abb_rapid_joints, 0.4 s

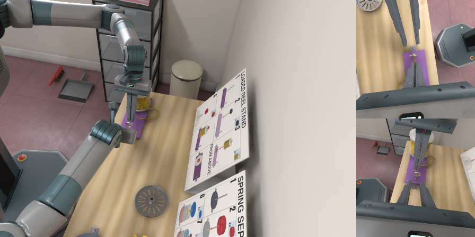R joints 64 46 -70 115 -94 58 -18, 565 -68 868, 11 66 -74, 98 -18 -1, 27. L joints 79 26 -80 101 -92 83 -26, 578 16 861, -5 -26 -97, -98 18 0, 2. Torso joints 636. Base. Camera 667 -726 1668, 9 68 -73, 99 -2 10
T_ROB_R: MoveAbsJ [64.3,46.3,-69.9,115.5,-93.6,57.6,-17.5], vmax, fine, tool0;
T_ROB_R: g_MoveTo 27.2;
T_ROB_L: MoveAbsJ [78.7,25.6,-80.0,101.1,-92.5,83.2,-26.3], vmax, fine, tool0;
T_ROB_L: g_MoveTo 2.5;
Set_torso [636.0];
Set_base [0.0,0.0,0.0];

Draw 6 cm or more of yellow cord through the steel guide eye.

T_ROB_R: MoveAbsJ [64.1,43.1,-70.7,114.3,-96.3,57.4,-15.4], vmax, fine, tool0;
T_ROB_L: MoveAbsJ [78.8,23.6,-80.2,100.7,-93.0,83.2,-24.7], vmax, fine, tool0;
T_ROB_L: g_MoveTo 0.3;
Set_base [0.0,0.1,0.0];
